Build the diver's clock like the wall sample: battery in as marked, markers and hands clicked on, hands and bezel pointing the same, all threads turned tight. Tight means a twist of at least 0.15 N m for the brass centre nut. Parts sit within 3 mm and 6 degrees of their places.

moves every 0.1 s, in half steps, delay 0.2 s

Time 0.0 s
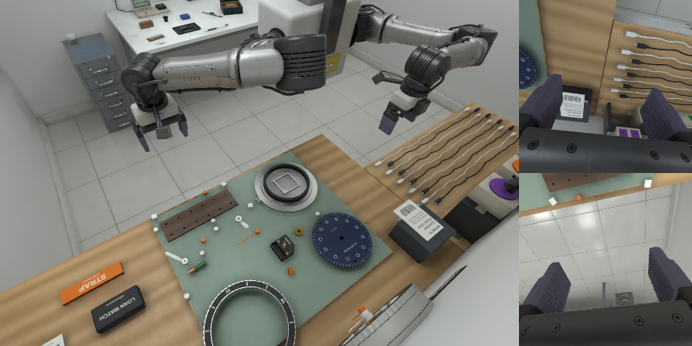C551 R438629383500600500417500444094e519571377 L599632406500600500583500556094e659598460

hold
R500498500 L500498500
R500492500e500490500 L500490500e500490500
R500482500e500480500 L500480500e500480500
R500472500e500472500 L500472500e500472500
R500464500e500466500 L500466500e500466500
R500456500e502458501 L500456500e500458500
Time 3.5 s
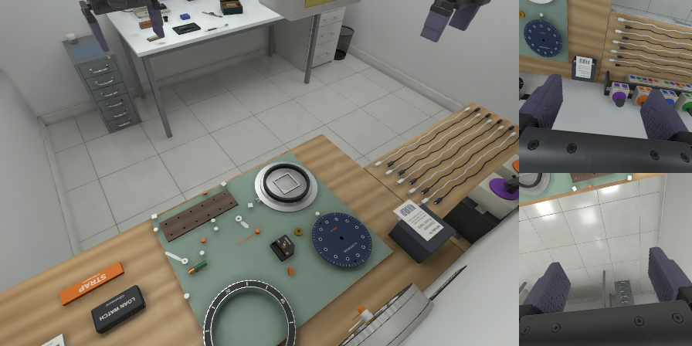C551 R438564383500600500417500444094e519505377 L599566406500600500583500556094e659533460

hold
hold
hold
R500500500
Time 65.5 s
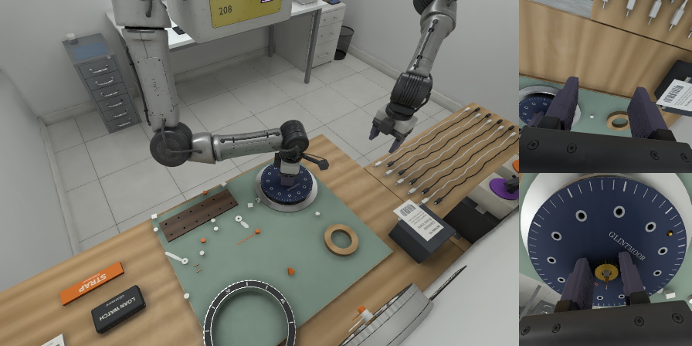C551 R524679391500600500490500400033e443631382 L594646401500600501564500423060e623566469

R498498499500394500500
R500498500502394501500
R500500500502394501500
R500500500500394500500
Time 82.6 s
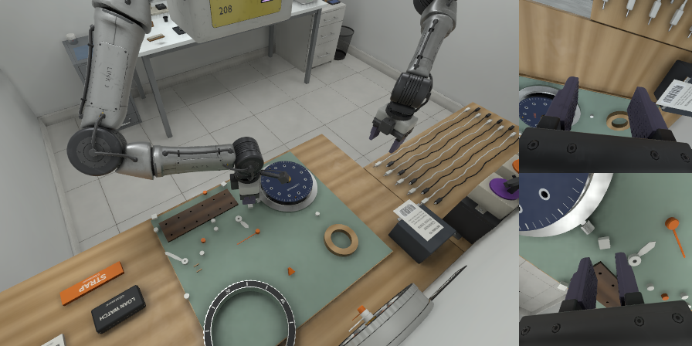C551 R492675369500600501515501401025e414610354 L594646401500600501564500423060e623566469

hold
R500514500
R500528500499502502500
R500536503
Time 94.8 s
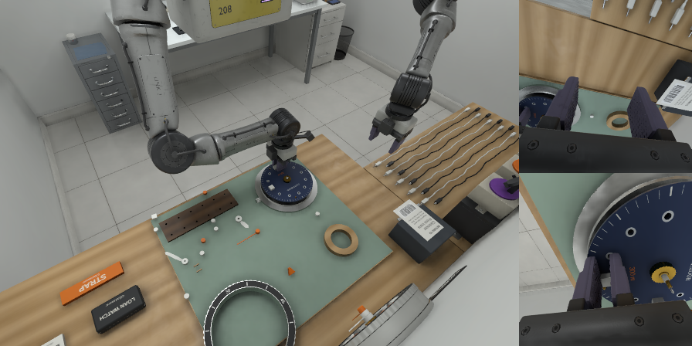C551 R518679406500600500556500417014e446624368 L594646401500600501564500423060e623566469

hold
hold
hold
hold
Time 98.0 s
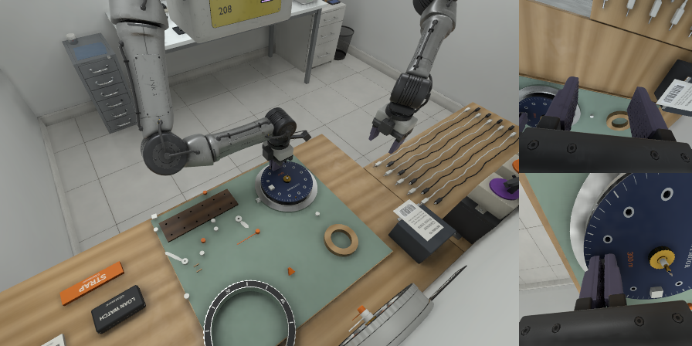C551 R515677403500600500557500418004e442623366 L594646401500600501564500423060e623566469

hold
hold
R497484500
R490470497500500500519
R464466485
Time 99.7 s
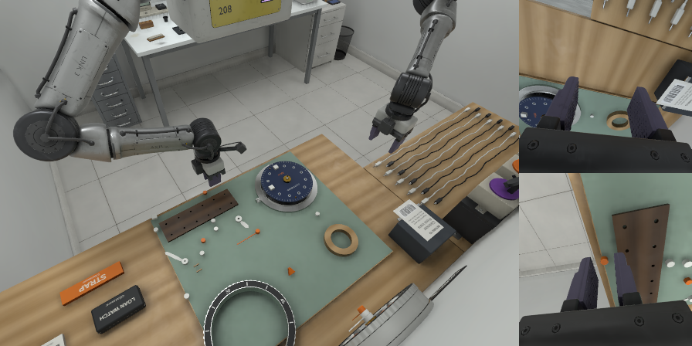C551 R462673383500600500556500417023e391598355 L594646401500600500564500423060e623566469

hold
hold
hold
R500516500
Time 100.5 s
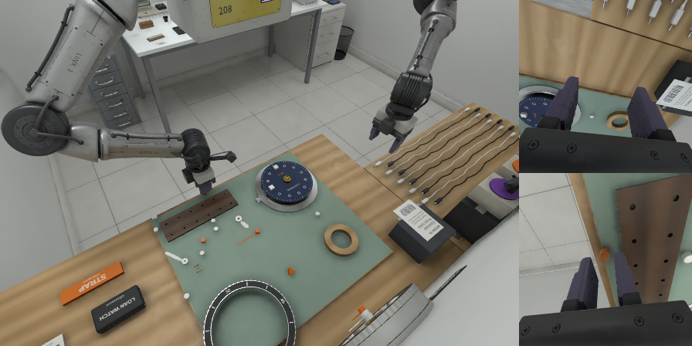C551 R457680381500600500556500417023e388597356 L594646401500600501564500423060e623566469

R500526500
R500514500
hold
hold
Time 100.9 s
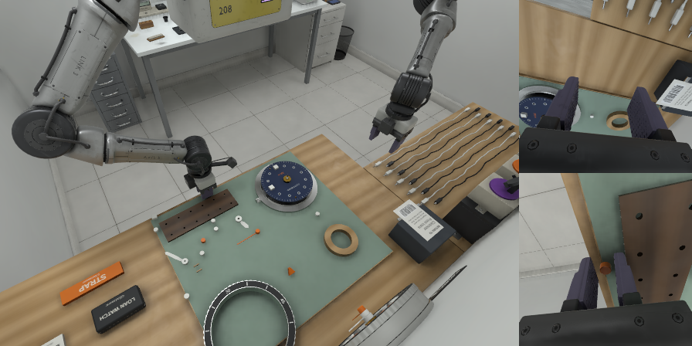C551 R457686381500600500556500417023e389600358 L594646401500600501564500423060e623566469

R500500500500502500477
hold
hold
hold
hold
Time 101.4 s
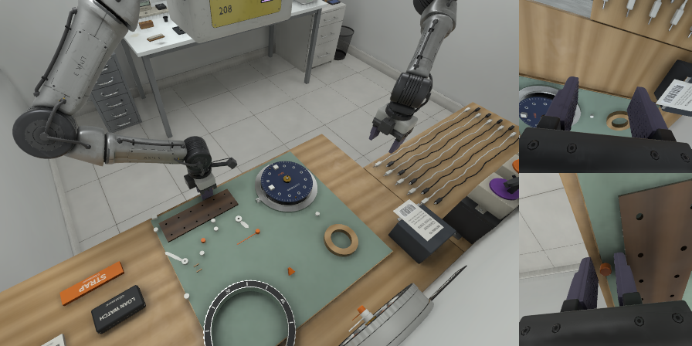C551 R457686381500600500555500417023e390600358 L594646401500600501564500423060e623566469

hold
hold
hold
hold
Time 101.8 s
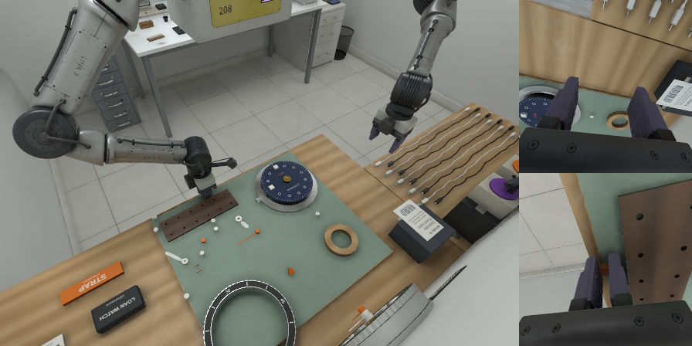C551 R457686381500600500555500417011e390600358 L594646401500600501564500423060e623566469

hold
R500484500
R506466499
R527446498
R554438495e532500477
R588452493502498501500
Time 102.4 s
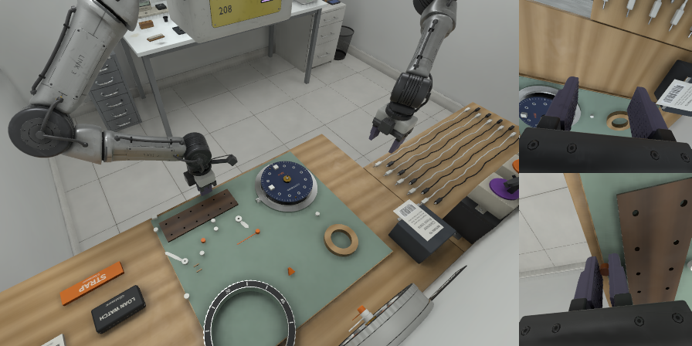C551 R458682381500600500555500417011e389599357 L594646401500600501564500423060e623566469

R610474490
R624490491
R624498491
R623502489
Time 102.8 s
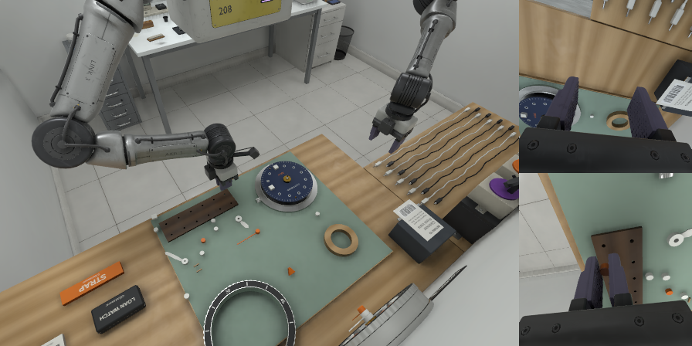C551 R477673380500600501556501417011e401603353 L594646401500600501564500423060e623566469

R620504490
R610510490498498499500
R596516492
R571516495
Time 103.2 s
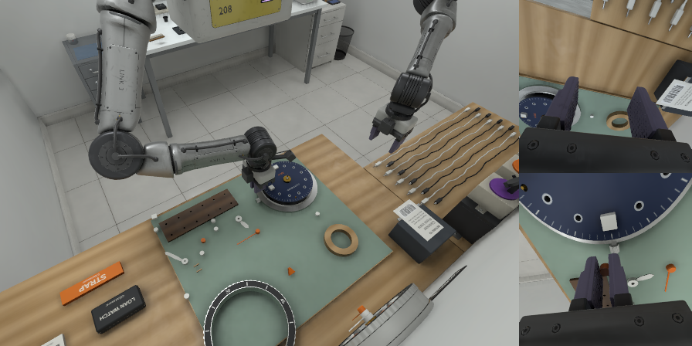C551 R503674378500600501556501417011e424611352 L594646401500600501564500423060e623566469

R547512498
R522506497500500500500
hold
hold
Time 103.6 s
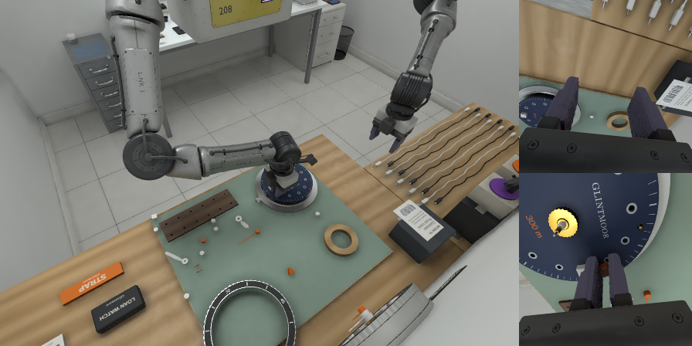C551 R517677377500600500557500418011e439614354 L594646401500600501564500423060e623566469

hold
R500506500
R500510500
R502510501
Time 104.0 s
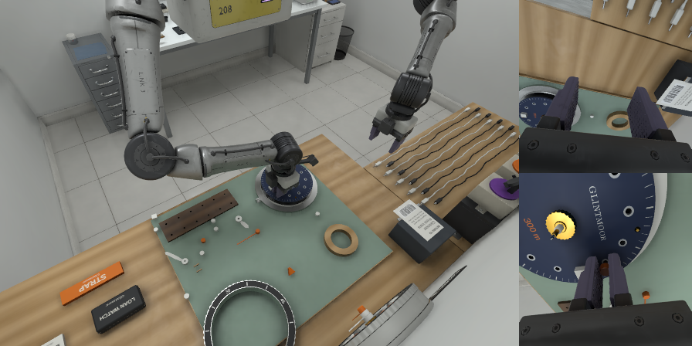C551 R517677377500600500557500418011e440614354 L594646401500600501564500423060e623566469

R500506500498500499500
R500504500
R499504502
hold
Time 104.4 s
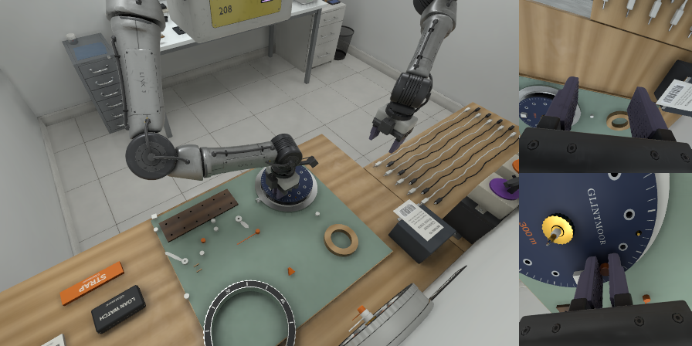C551 R517679377500600500557500418011e440615355 L594646401500600501564500423060e623566469

hold
R500510500502500501500
R500516500
R500522500
R500526500
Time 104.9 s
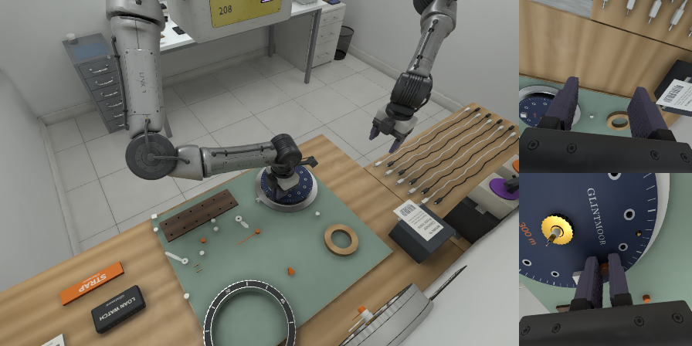C551 R517679377500600499557499418011e440615355 L594646401500600501564500423060e623566469

R500528500
R500522500
R500510500
R500500500502500501510
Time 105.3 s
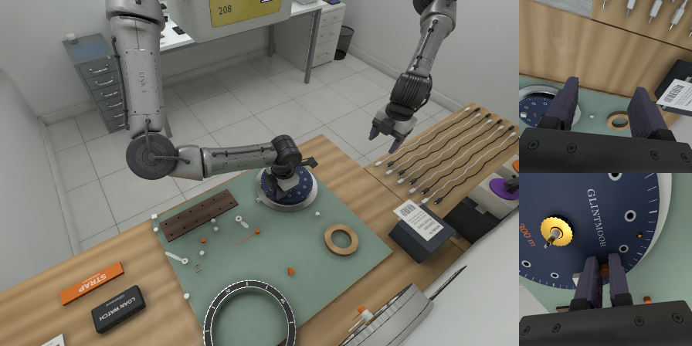C551 R517679377500600500557500418012e440615356 L593646401500600501564500423060e623566469

R500498500502500501506
hold
hold
hold
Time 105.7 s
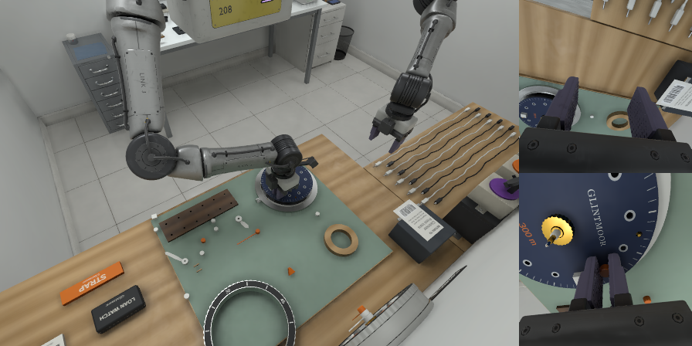C551 R517679377500600501557501418011e440615355 L594646401500600501564500423060e623566470

hold
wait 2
R498488499498500499500
R498478499498500499489
R498482499
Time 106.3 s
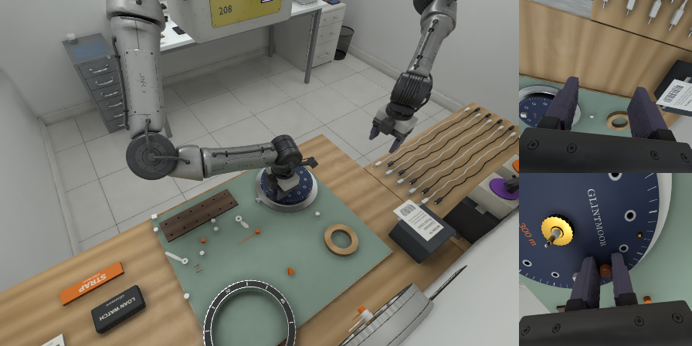C551 R517679377500600501557501418018e440615355 L594646401500600501564500423060e623566469

hold
hold
hold
hold
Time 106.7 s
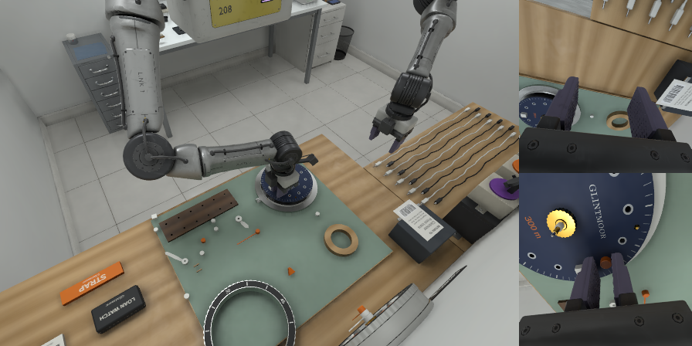C551 R517676377500600500557500418018e440614354 L594646401500600501564500423060e623566469

hold
hold
hold
hold
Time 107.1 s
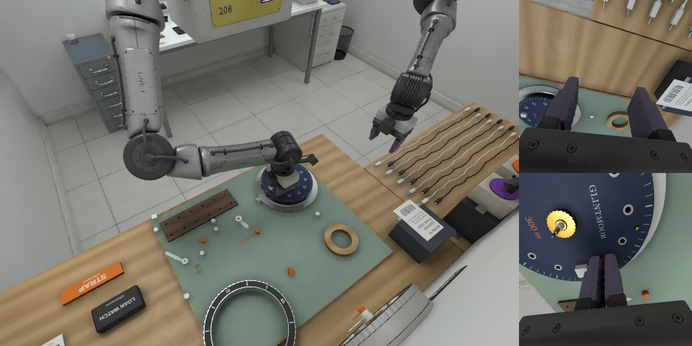C551 R517676377500600500557500418003e440614354 L594646401500600501564500423060e623566469

hold
R500504500
R500508500
R500514500
R500518500
R500522500
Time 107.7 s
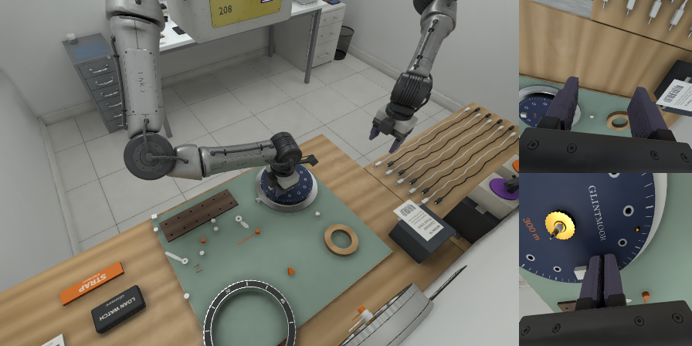C551 R517677377500600500557500418003e440614355 L594646401500600501564500423060e623566469

R500526500
R500526500
R500524500
R500512500
R500500500
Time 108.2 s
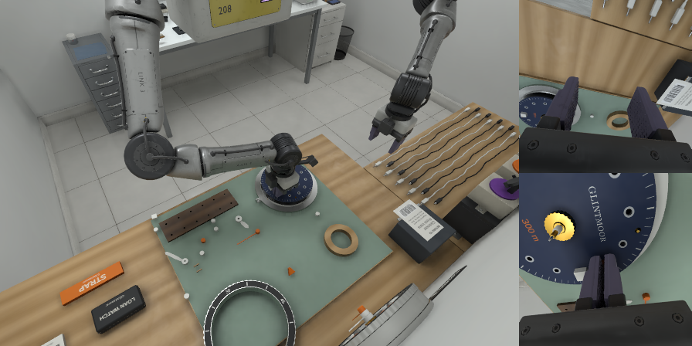C551 R517677377500600500557500418004e440614355 L593646401500600500564500423060e623566469

R500498500
hold
hold
hold
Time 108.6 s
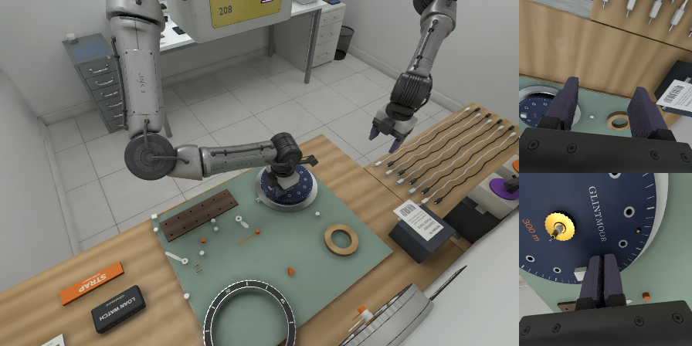C551 R517677377500600500557500418003e440615355 L594646401500600501564500423060e623566470

R500484500e502490491
R507470498500502500519
R533466482500508500500
R562472471500516500500
